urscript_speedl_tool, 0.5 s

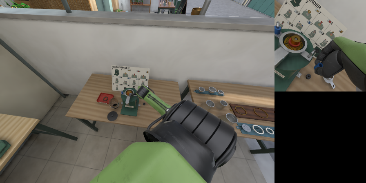R 24 651 444, 0 100 1, 3 -1 100, 7, tips 15 34 124, 24 55 126, 6 58 125, -10 42 56. Base. Head -40 53. Camera 893, 0 80 60, 100 0 0

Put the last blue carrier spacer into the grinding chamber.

speedl(in_tool([0.062, 0.066, -0.045, 0.00, 0.00, -0.04]), a=5)
rq_move(255)
set_thumb([0.000, 0.000, 0.000])
set_index([0.000, 0.000, 0.000])
set_middle([0.000, 0.000, 0.000])
set_ring([0.000, 0.000, 0.000])
set_base([0.000, 0.000, 0.000])
set_head([0.00, 0.00])
